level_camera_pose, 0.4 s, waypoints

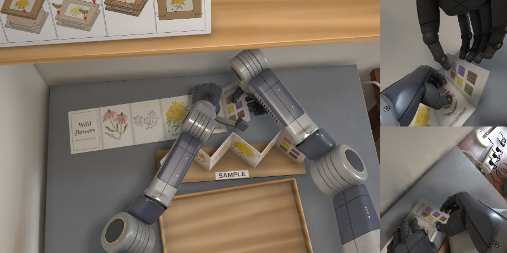R 143 1141 502, -41 91 -6, 90 42 14, 30, tips 15 24 124, 21 67 124, 4 70 125, -12 71 122, -28 73 109. L 68 1210 514, 7 99 12, -17 13 -98, 30, tips 17 -25 125, 21 -70 126, 4 -70 125, -12 -70 122, -28 -73 109. Base. Camera 1229, 0 94 35, 100 0 0
R536785375459591494590542514030t500500500i500500500m500500500r500500500l500500500 L517802379507599512483513402030t500500500i500500500m500500500r500500500l500500500 B500500500

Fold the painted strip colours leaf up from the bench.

R531784375458590493589543514028i500504501m500494499 L517805379507599510483511402034t499504501i500499500m500500499
